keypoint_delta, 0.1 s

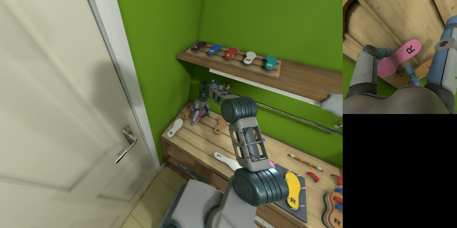R 211 685 567, 0 100 0, -86 0 52, 52, tips 0 -35 157, 124 0 138, 0 35 157, -124 0 138. Base. Camera 1496, 0 77 64, 100 0 0

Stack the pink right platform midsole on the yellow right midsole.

R502518500496501502504500498t500500501i500500500m500500500r500500500 B500500500
